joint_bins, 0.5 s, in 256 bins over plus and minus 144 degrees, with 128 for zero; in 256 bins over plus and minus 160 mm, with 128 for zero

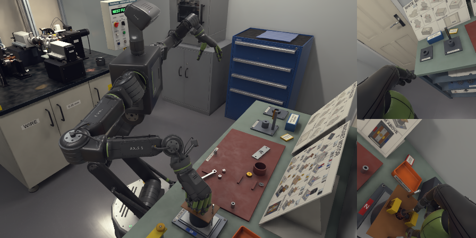R joints 118 109 -120 118 49 -69 43, 345 -549 103, -8 -14 -99, 88 -48 0, 19, tips 15 23 124, 15 71 126, 6 44 69, -10 41 62, -22 40 56. L joints 80 82 -38 136 90 -98 52, 332 302 306, 0 0 -100, -100 0 0, 96, tips 15 12 123, 21 -106 124, 4 -106 125, -13 -107 122, -28 -104 102. Torso joints 436. Base. Camera 376 -1083 775, -13 84 -53, 99 15 -1

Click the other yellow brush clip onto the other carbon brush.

131 131 131 127 135 128 122 49 128 128 128 128 128 128 128 128 129 128 128 129 128 127 130 128 128 128 128 128 128 128 255 128 128 128 128 128 128 128 128 128 128 128 128 128 128 128 128 128 128 128
